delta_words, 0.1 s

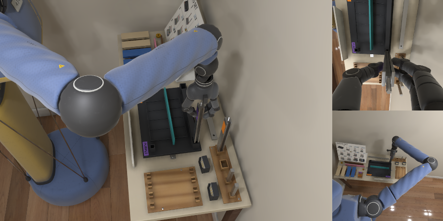R 131 944 668, 2 100 1, 99 -2 13, 16, tips 0 -19 175, 15 19 177, -15 19 177. Base. Camera 2066, 0 81 58, 100 0 0

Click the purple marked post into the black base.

R down 4 close 15t500526487i500477490m500478491 B500500500
